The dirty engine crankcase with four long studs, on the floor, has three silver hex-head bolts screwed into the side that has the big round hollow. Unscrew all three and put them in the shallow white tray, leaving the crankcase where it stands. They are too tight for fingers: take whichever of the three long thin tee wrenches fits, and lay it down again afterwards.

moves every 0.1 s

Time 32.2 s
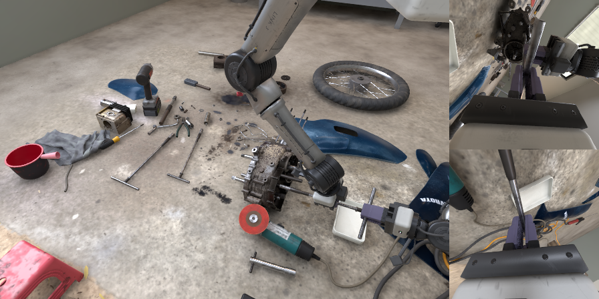C543 R585669372541590517546464581008e518575405 L601663360421525556459410483010e676586366

L499499500507498495500
L499499500515495490500
L500500500519494487500
R501501500 L500500500519494487500e497500503
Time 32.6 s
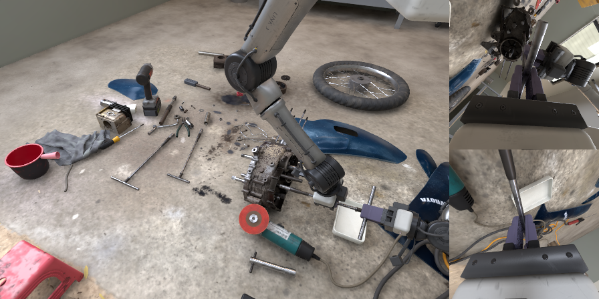C543 R584669372540590517546464581008e518575405 L601663360421525556449421464013e676586366

L501500501521493485500
L501500501523492484500
R501502501 L500500501525492483500
L500500500528492481500
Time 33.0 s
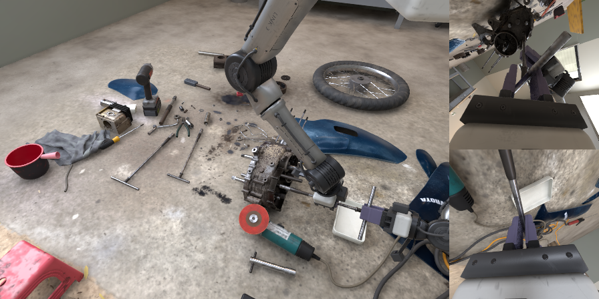C543 R585669372540590517546464581008e518575405 L601663360421525556440449439030e675586367

L500500500535489476500
R502502501 L500500500542487471500
R502503501 L501500501546486468500e498499503
L500499501545486468500
